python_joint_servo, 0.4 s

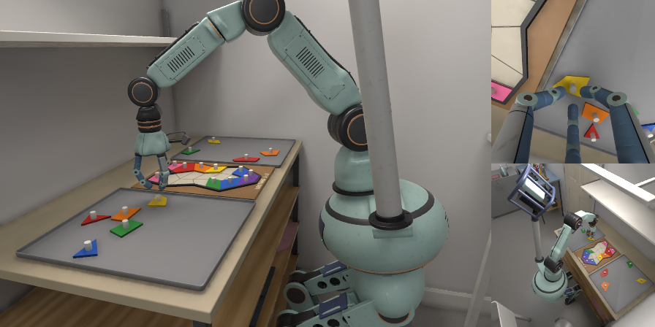R joints -20 23 93 -5 54 -67, 475 174 64, 0 0 -100, 1 100 0, 27, tips 0 -22 147, 18 10 146, -18 10 146. Torso joints 154. Base. Camera -13 917 404, 28 -90 -33, -96 -28 -4
arm.servo_j([-0.346, 0.404, 1.615, -0.080, 0.937, -1.175])
arm.gripper.move(0.027)
arm.move_thumb(0.000, -0.022, 0.147)
arm.move_index(0.018, 0.010, 0.146)
arm.move_middle(-0.018, 0.010, 0.146)
torso.move(0.154)
base.move(0.000, 0.000, 0.000)

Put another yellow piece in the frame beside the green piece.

arm.servo_j([-0.345, 0.409, 1.619, -0.080, 0.926, -1.175])
arm.move_thumb(0.000, -0.022, 0.146)
arm.move_index(0.019, 0.010, 0.146)
arm.move_middle(-0.018, 0.011, 0.146)
